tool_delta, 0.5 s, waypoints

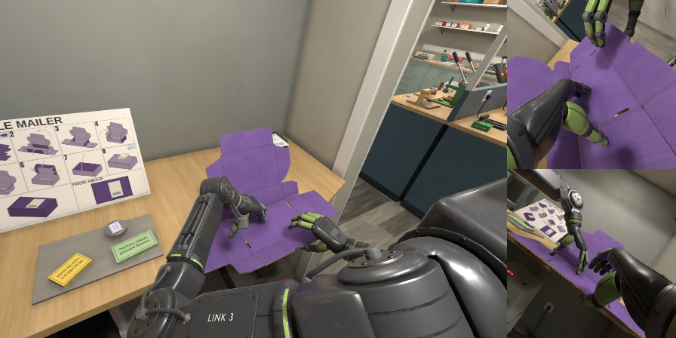R 183 545 454, -59 66 46, -51 -75 41, 56, tips 15 9 125, 21 79 125, 4 79 125, -13 80 122, -28 82 109. L 38 579 505, -2 100 7, -83 3 -56, 96, tips 15 12 123, 21 -106 124, 3 -107 125, -13 -107 121, -28 -104 102. Base. Camera 1454, 6 58 82, 100 -10 0

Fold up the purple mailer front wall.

R485536512534487521485t501511499i500500500m500500500r500500500l500500500 L503501510498502500500t502497501i500500500m499497501r500499500l500500500 B500500500
